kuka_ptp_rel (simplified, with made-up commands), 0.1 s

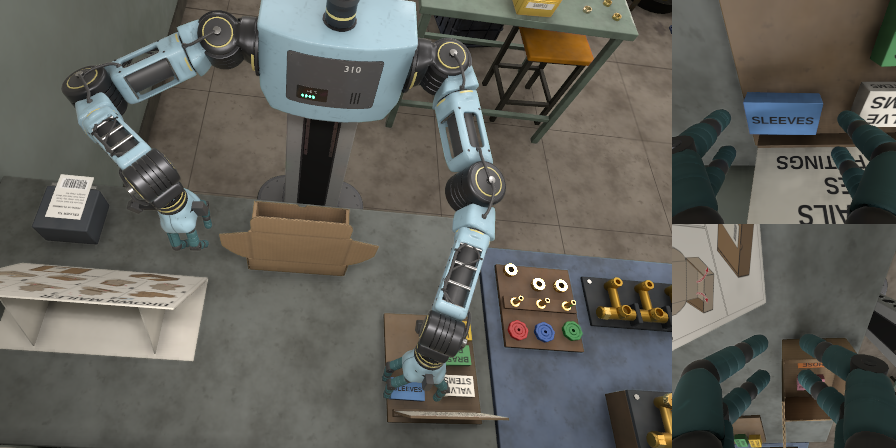R joints 61 63 -48 113 91 -102 -134, 432 -251 184, -2 17 -98, -100 0 2, 26, tips 18 -21 131, 19 21 131, -19 21 131, -19 -21 131. L joints 75 20 -74 42 67 -70 -69, 690 225 58, 29 0 -96, 0 100 0, 91, tips 19 54 131, 19 -54 131, -19 -54 131, -19 53 131. Torso joints 694. Base. Camera 832 -50 1062, -45 9 -89, -4 99 12

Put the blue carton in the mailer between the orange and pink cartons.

R: GRIP(26.2)
L: PTP_REL {A1 -0.55, A2 -0.82, A3 0.09, A4 -1.68, A5 -0.09, A6 0.98, A7 -0.76}
L: GRIP(91.3)
